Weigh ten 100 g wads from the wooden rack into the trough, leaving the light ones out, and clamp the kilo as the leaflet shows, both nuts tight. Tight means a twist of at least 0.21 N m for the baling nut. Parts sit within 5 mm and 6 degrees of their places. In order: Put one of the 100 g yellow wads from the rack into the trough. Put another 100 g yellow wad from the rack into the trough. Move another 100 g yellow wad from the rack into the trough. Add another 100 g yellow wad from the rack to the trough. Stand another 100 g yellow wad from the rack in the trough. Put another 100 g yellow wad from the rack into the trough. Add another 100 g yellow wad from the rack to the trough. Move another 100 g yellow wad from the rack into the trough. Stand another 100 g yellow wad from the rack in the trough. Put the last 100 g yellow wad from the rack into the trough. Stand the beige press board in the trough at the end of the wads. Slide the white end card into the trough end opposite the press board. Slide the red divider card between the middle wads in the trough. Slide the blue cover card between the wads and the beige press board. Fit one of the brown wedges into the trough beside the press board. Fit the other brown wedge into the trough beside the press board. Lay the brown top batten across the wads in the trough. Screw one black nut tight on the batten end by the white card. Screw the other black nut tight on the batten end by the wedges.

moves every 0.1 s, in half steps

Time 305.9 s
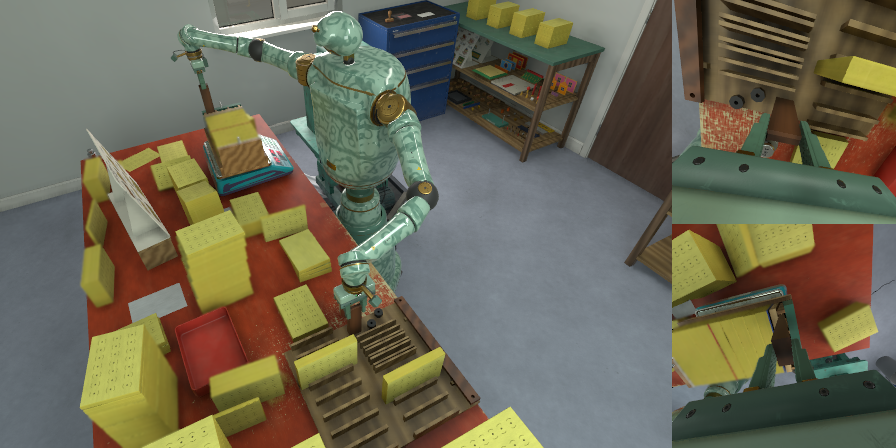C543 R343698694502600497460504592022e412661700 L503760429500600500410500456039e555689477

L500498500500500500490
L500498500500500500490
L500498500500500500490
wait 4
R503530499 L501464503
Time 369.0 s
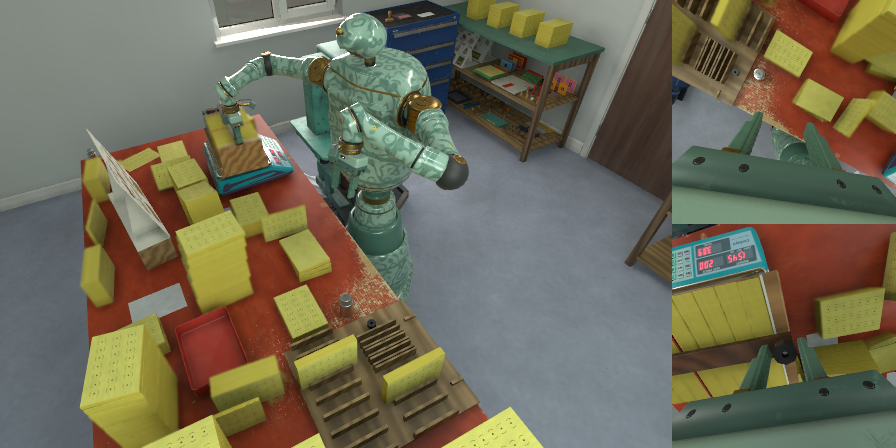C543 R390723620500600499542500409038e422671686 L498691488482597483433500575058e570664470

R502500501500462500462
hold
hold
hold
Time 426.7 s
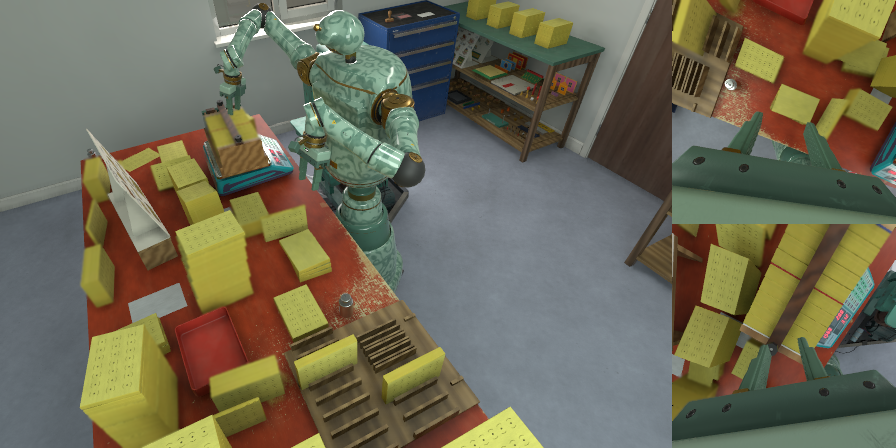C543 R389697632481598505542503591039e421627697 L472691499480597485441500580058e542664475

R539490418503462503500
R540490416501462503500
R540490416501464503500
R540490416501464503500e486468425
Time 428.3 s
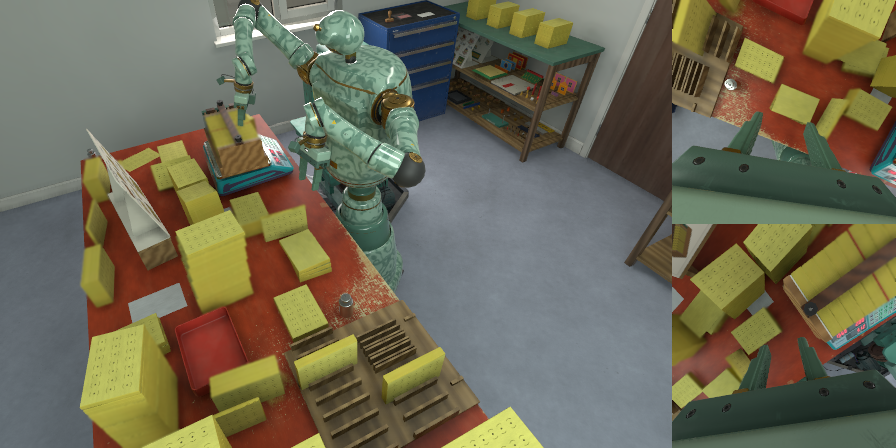C543 R402694604476597500499500600039e416613672 L472691499480597485441500580058e542664475

hold
hold
hold
hold
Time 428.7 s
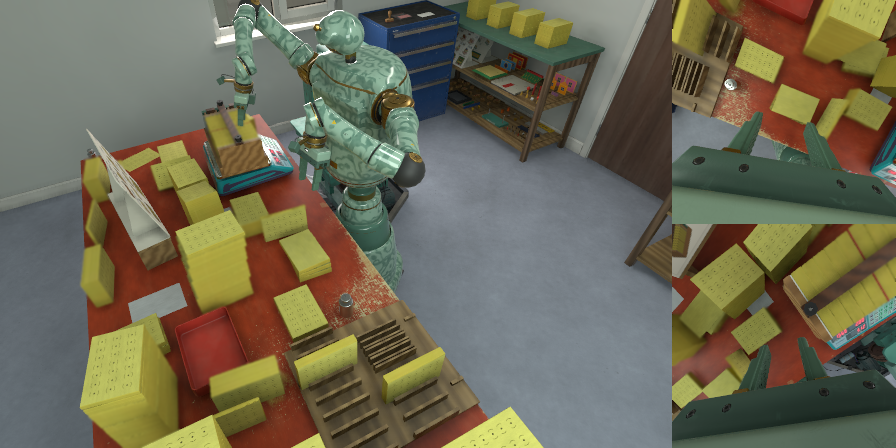C543 R402694604476597500499500600039e416613672 L472691499480597485441500580058e542664475

done
